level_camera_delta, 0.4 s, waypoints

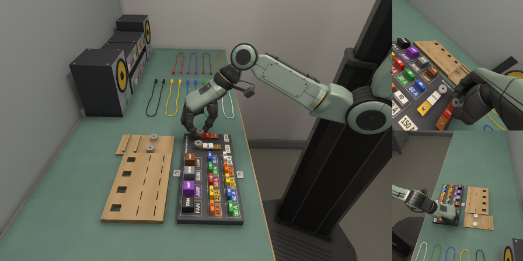R 22 471 579, 0 100 -1, -99 0 -17, 16, tips 12 38 148, 31 73 150, 8 73 149, -13 51 68. Base. Camera 525, 1 63 77, 100 -2 0

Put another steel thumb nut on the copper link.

R500501499500559500484t512512497i498493498m500497498r500500500 B500500500
